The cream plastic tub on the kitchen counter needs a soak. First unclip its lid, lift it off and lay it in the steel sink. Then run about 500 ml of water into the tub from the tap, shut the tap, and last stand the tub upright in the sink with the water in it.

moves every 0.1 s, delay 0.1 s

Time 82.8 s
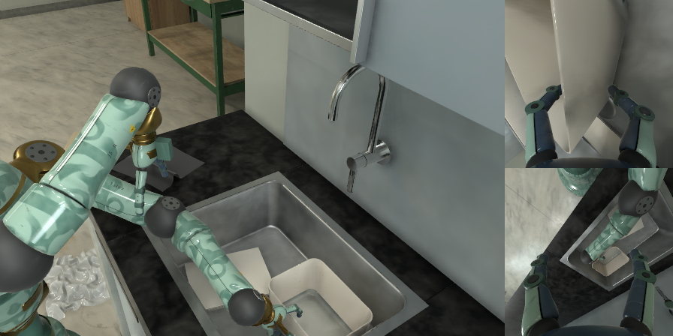C536 R461609383500600500522500597083t500450596i500549597e430595337 L521702385552579533433562458040t500526596i500475597e455654416

hold
L498494500
L497488500
L496480499
L495472498
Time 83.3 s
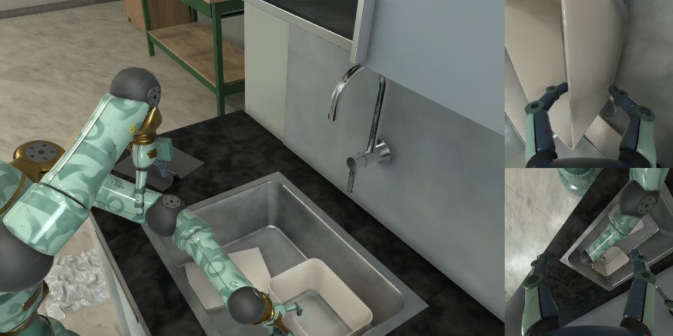C536 R461609383500600500522500597083t500450596i500549597e430595337 L520699385552579533433562458040t500526596i500475597e456652417

L494464497
L493458497
L492454497e505478505
L492452496e505475501
L493453496
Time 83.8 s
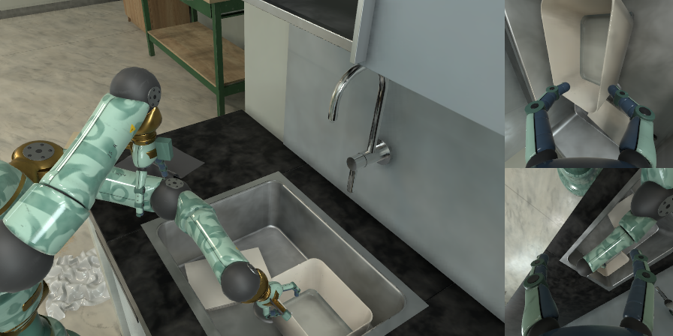C536 R461609383500600500522500597083t500450596i500549597e430595337 L518677383553579533433562458040t500526596i500475597e459641421

L493456497
L494466498
L496478499
L498489499
hold
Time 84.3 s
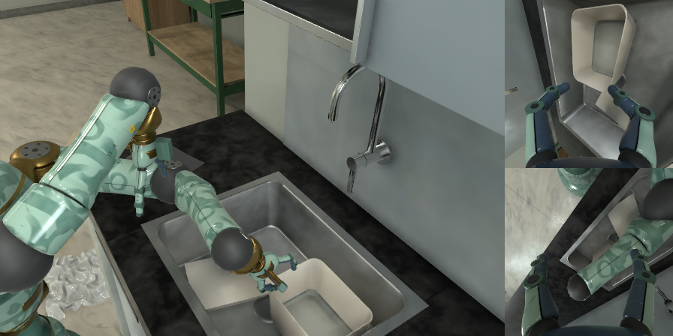C536 R461609383500600500522500597083t500450596i500549597e430595337 L515659382552579533433562458040t500526596i500475597e460634421

L498499500
hold
hold
hold
hold
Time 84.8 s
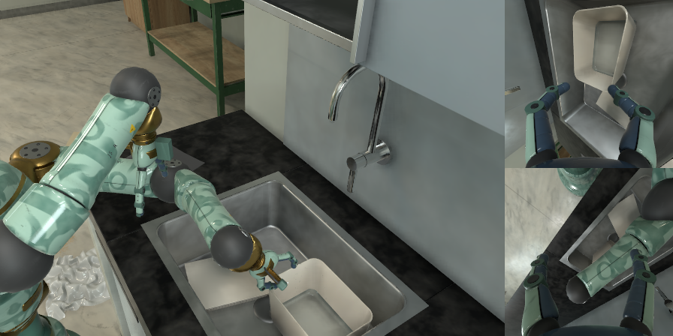C536 R461609383500600500522500597083t500450596i500549597e430595337 L515659382552579533433562458040t500526596i500475597e460634421

L499499500
hold
hold
hold
hold
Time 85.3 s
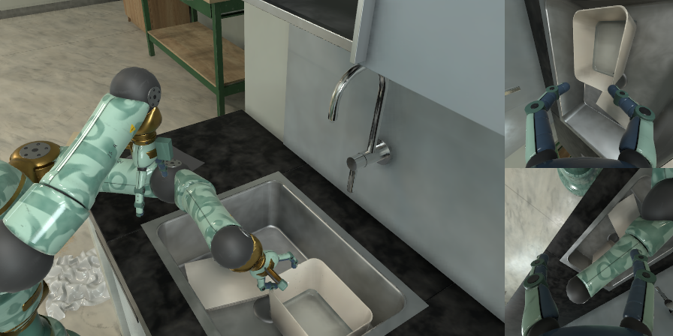C536 R461609383500600500522500597083t500450596i500549597e430595337 L515659382552579533433562458040t500526596i500475597e460634421

hold
hold
hold
hold
hold
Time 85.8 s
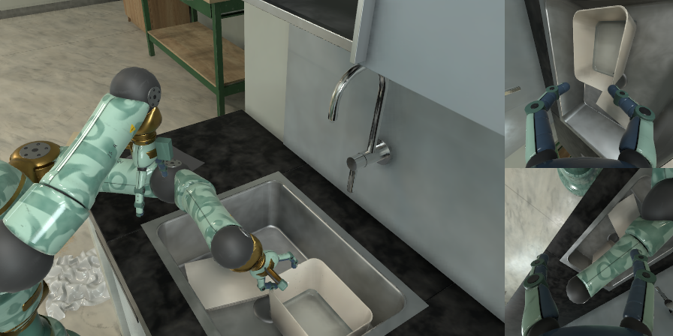C536 R461609383500600500522500597083t500450596i500549597e430595337 L515659382552579533433562458040t500526596i500475597e460634421

done
